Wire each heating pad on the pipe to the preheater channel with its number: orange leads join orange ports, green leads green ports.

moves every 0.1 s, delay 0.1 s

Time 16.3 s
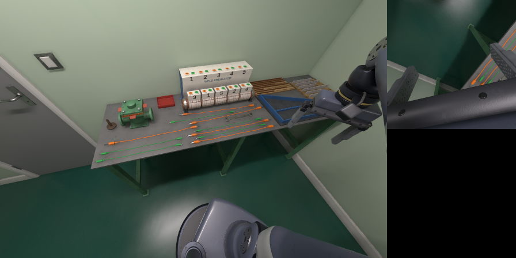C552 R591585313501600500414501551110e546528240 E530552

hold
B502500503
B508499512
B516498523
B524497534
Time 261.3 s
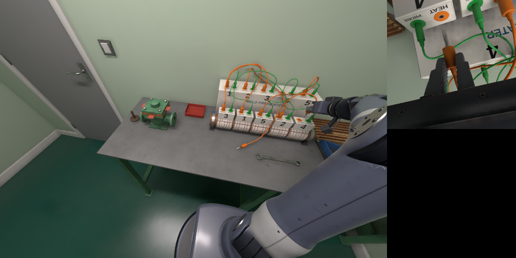C549 R636602372516563576402500520015e566535274 E512548

R500509500
R500503499
R500500499
hold
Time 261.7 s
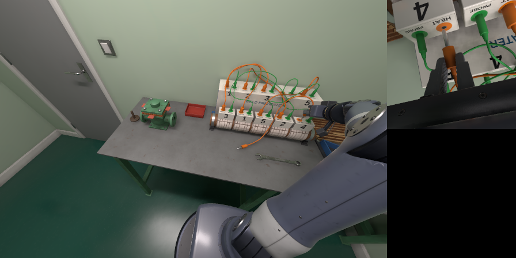C549 R636606372516563576402500520015e568536276 E512548

hold
hold
R500502503
R500504506
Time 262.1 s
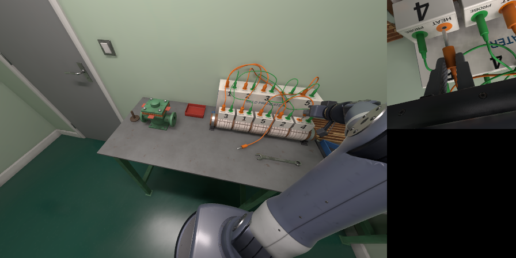C549 R636606372516563576402500520015e568536276 E512548

R500505505
R500505501
R500505499
R500505499
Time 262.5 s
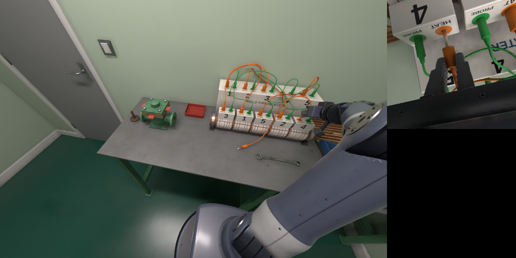C549 R636609374516563576402500520015e569536278 E512548

hold
hold
hold
R500507499
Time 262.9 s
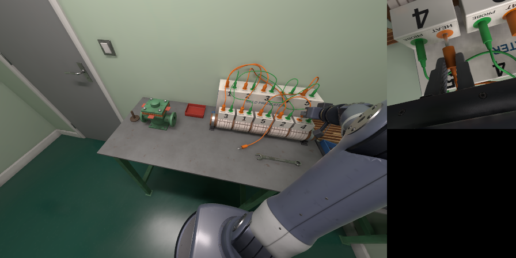C549 R636610374516563576402500520015e569537278 E512548

R500516499
R500519500
R500518500499500500500
R500522500497500500500
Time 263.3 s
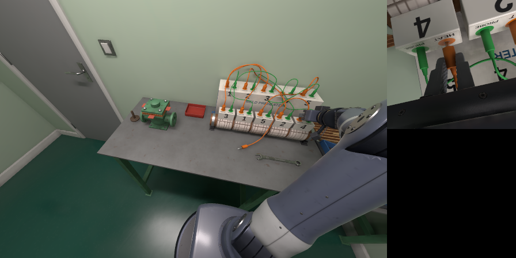C549 R637614374516562577402500520016e571537279 E512548

R500518500
R500516500
hold
R500510500497500501500
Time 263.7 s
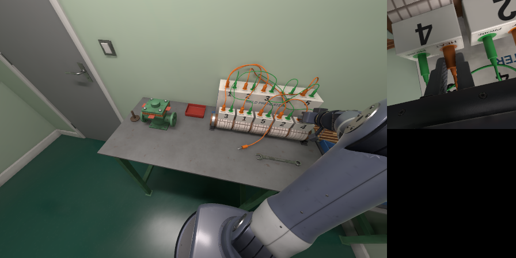C549 R637616374517562577402501520015e572538280 E512548

R500505499
R500500499498500501500
R500497499
hold
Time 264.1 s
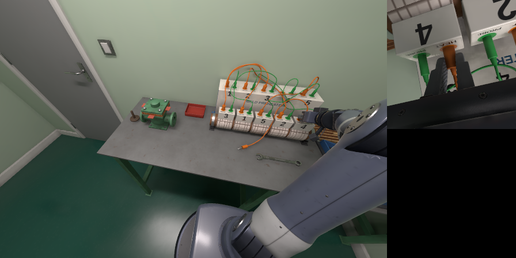C549 R636615374516563576402501520015e571538279 E512548

hold
hold
R500498498500500500513
R499498497
R497493490
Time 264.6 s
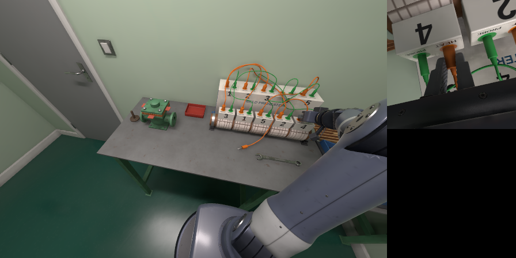C549 R636615374516564576402500520018e571538279 E512548

R495489483499501500500
R492486476497503500500
R488488472493506502512
R485493472489510503500
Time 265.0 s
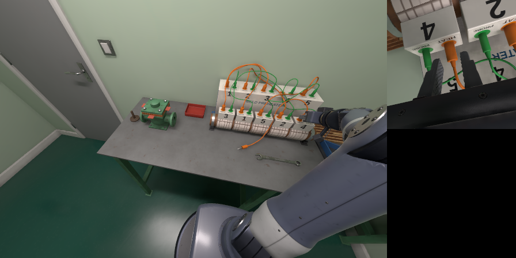C549 R634611367518565574403501522028e566535274 E512548

R484499475487512504500
R484502477487513505500
R483502477487513506500
R483501476487514506500
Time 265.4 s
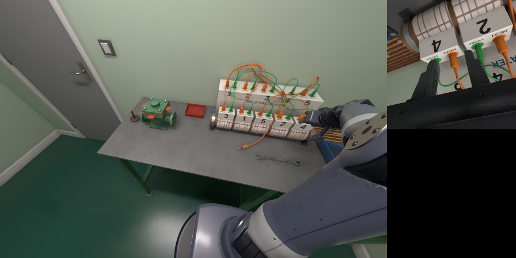C549 R628610356524578558408501538040e557531268 E512548

R483501476487514507500
R482501476488513508500
R482501477488513508500
R482501479488513509500
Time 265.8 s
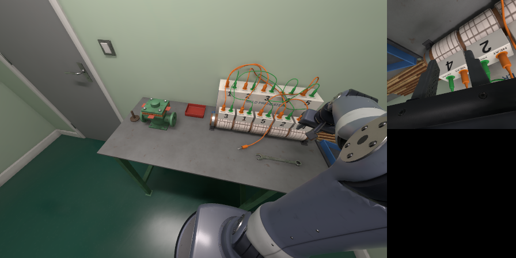C549 R620610346526589537417500556040e551530264 E512548

R482502481489513510500
R482502483490513510500
R483503485490513510500
R483504488491513511500
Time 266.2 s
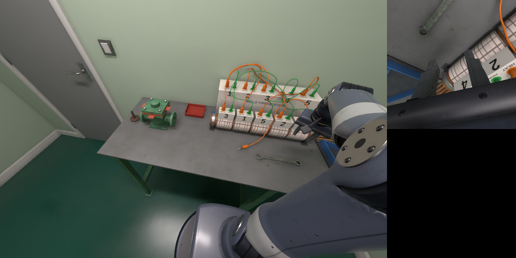C549 R612611337518597517430500571040e550530264 E512548

R483505490491513511500
R484506493492513512500
R484507496492513512500
R485508499493513512500
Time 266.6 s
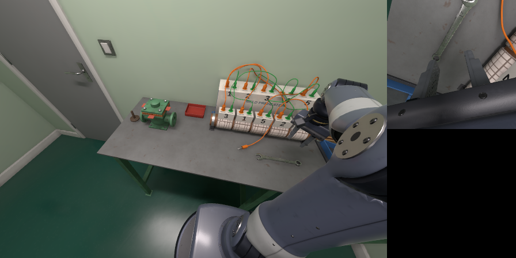C549 R605613333504600502446500584040e552530267 E512548

R485509501494513513500
R486510505495513513500
R487511508495513513500
R488512512496513514500
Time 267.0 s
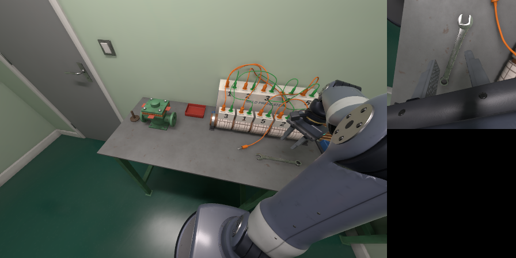C549 R598617334484599494464500593040e557532274 E512548

R488513515496513514500
R489514517497513514500
R489515518498513514500
R489514519499513514500
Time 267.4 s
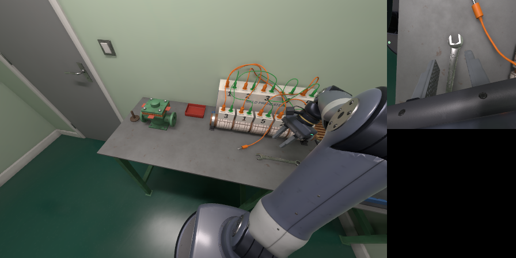C549 R593623340463593493483501599040e565537282 E512548

R488515520500513514500
R486520520501513514500
R484526519501512513500
R482531515501509509500
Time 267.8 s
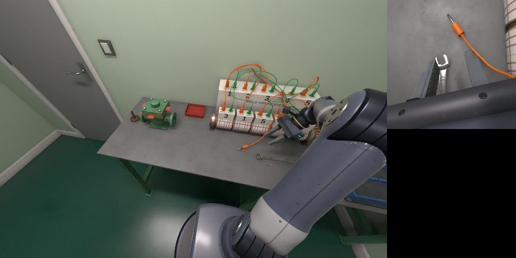C549 R587631349443582502503500600040e572542290 E512548

R482532510501505505500
R485526504500502502500
R490518501
R496508500
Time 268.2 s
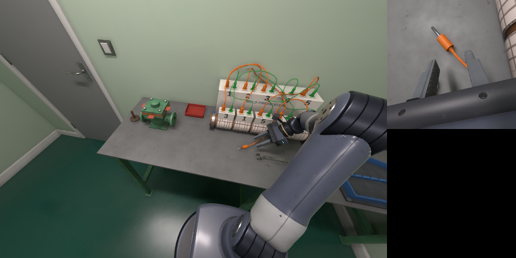C549 R580644354436577507512500599040e576547296 E512548

hold
hold
hold
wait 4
R493502499500500500497
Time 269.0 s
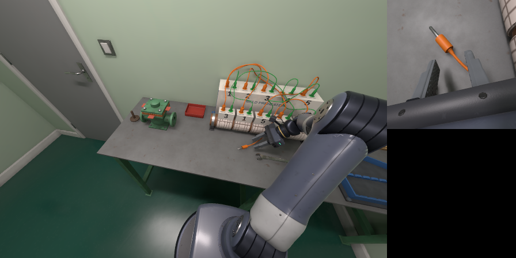C549 R579646354436577507512500599040e576547297 E512548

R485506499
R479510499501499500500
R479512498
R485512498500499500500
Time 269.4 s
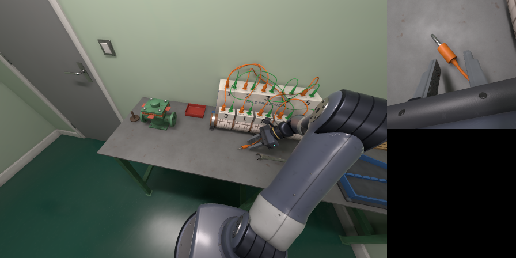C549 R572649353436577507511500599037e574547298 E512548

R492511499
R497507500
hold
R500500500500500500462
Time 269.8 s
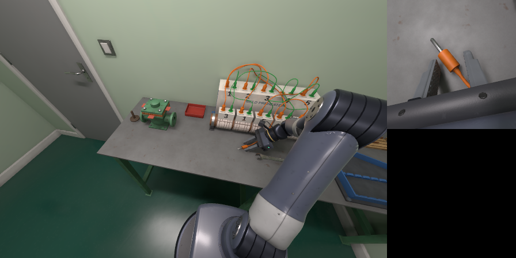C549 R569653353436577507510500599038e573548300 E512548

hold
hold
hold
hold
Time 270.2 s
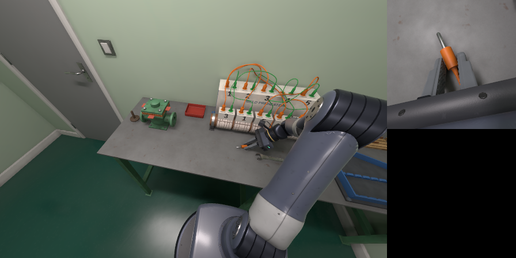C549 R569653353436577506510500599018e573548300 E512548

hold
hold
hold
R499492499
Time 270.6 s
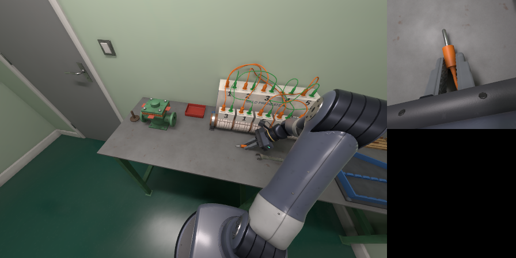C549 R569653353436577506510500599016e573548300 E512548

R500482499
R501471498500499499500
R503462497500498497500
R505454493500495493500
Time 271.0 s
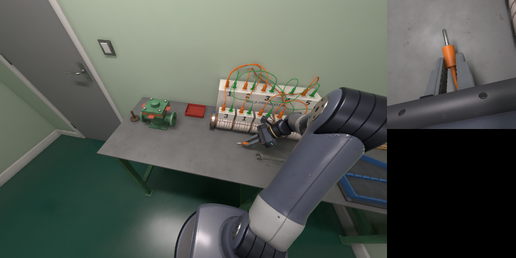C549 R569644353437578506509500600016e571545296 E512548

R508451490499492490500
R511455487499490487500
R514462486500489485500
R515463486501489484500
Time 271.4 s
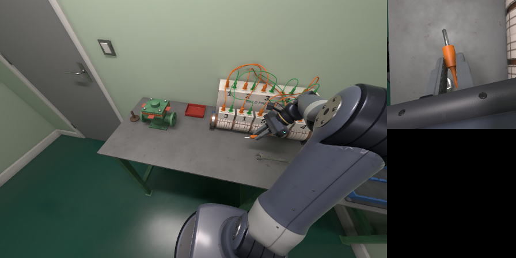C549 R574624349451587499497500600016e562537286 E512548

R514464487501489485500
R514464487502489485500
R515465487503489485500
R515465489504489485500
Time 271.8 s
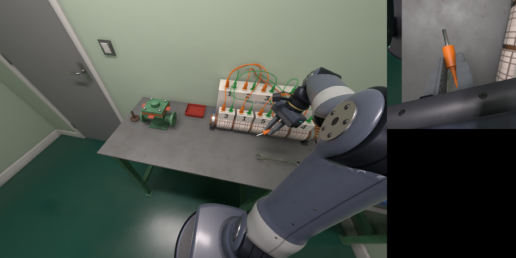C549 R580608343473596495480500598016e555533276 E512548

R515465491504489485500
R515466495504489485500
R516468498505489485500
R516470502506489485500
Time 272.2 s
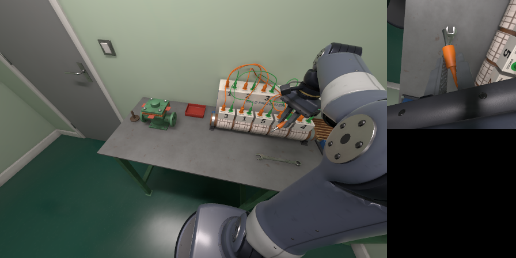C549 R587593341496600499464500593016e549530267 E512548

R517470507507489485500
R518472512507489486500
R519475516508489487500
R519477521509489487500
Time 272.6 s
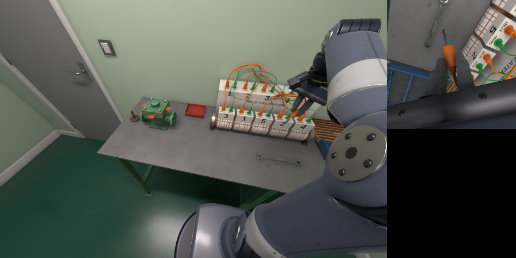C549 R594580344517598510449500586016e547529263 E512548

R520478527509489487500
R520481535510490487500
R521485541510490488500
R522488546511489489500
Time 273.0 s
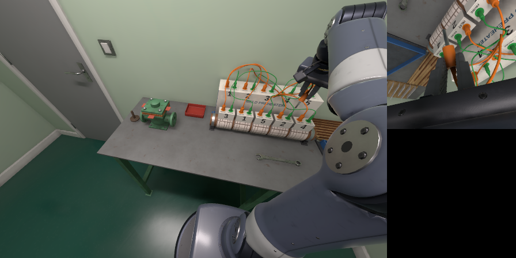C549 R603571358532591527435500576016e547530265 E512548

R523491551511489489500
R522492554511490490500
R521493555511491490500
R521494555512490491500
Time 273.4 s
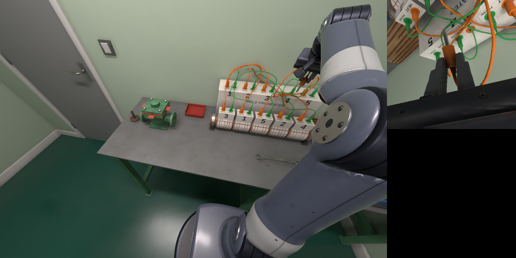C549 R612567381540579546424500565016e552532275 E512548

R519497553512490492500
R517511544511492493500
R513526532508494495500
R506534515505497498500
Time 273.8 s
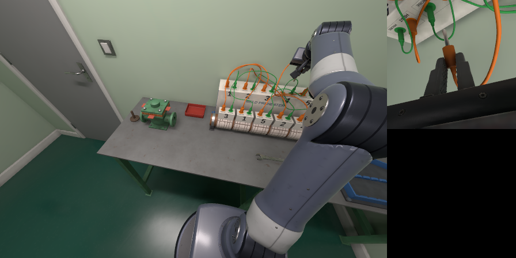C549 R620570401541566563416501554016e558537287 E512548

R502536503
R499528497
R499519497500500500500
R500510498
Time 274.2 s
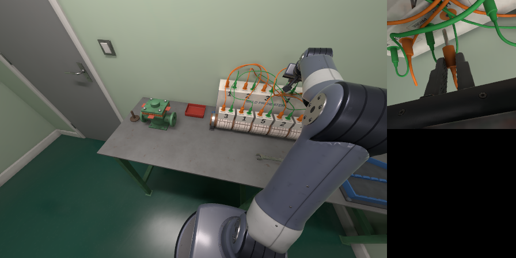C549 R621583404541564565415500553016e559538289 E512548

hold
R500500499
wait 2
R495500498
R488501497
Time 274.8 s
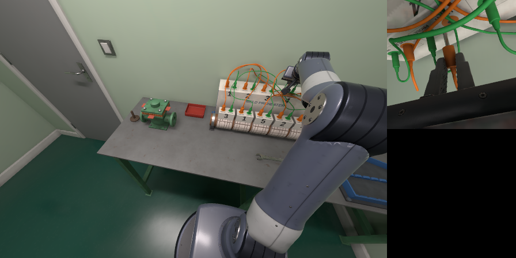C549 R621585404541564565415500553016e560538289 E512548

R483501499
R482501501
R483499503
R485499502
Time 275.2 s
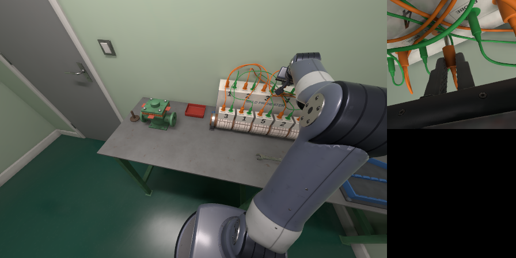C549 R614585404541564565415500553016e557537288 E512548

R491499501
hold
R506499499
R514499498
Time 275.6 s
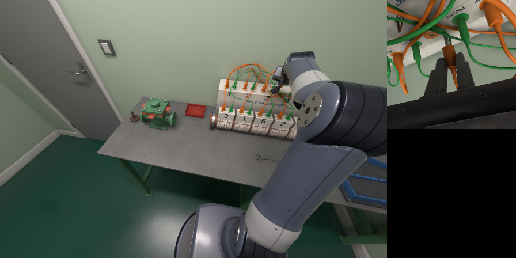C549 R611585405541564565415500553016e555537288 E512548

R517499498
R516499499
R511499499
hold
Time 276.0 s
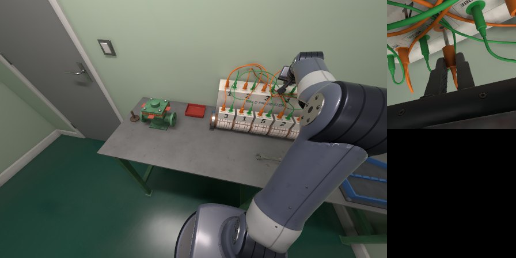C549 R617585404541564565415500553016e558538289 E512548

hold
R500502500
R500506500501500500500
R500507500
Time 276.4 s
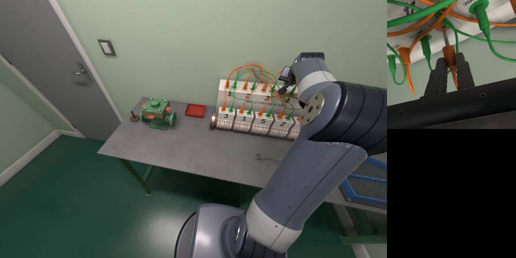C549 R618586405541564565415500553016e558538289 E512548

R500506499
R500504499
hold
hold
